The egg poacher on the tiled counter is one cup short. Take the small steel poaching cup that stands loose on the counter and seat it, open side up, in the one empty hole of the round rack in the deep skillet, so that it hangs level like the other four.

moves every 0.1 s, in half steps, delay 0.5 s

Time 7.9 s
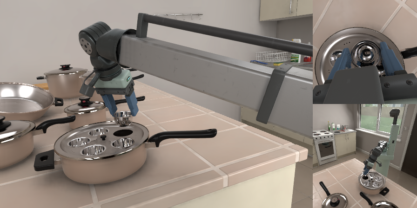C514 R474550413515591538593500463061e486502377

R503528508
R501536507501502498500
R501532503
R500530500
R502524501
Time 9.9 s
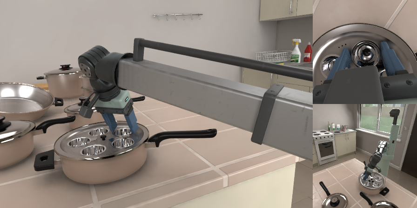C514 R473562414516591537592500460068e483515378

R487428473
R482422458
R477424450
R478438448
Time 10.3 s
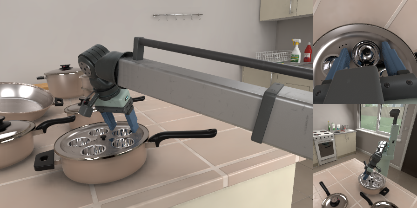C514 R473560414516591537592500460067e483512378

R479454455
R487472469
R494488487
hold
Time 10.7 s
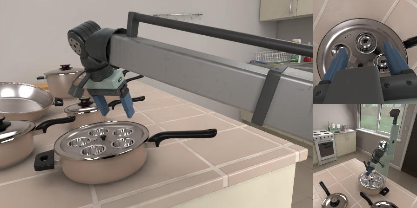C514 R470546407516591537592500460079e481502374

R500500500
hold
hold
hold
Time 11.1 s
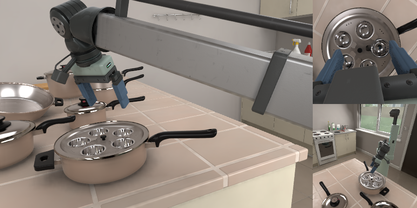C514 R467538399516591537592500460094e478493366

hold
hold
hold
hold
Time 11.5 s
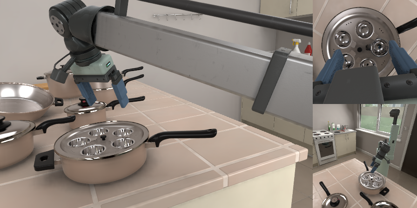C514 R467538399516591537592500460094e477493365

hold
hold
hold
hold
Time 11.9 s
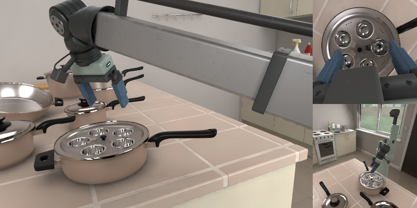C514 R467538399516591537592500460094e477493365

done
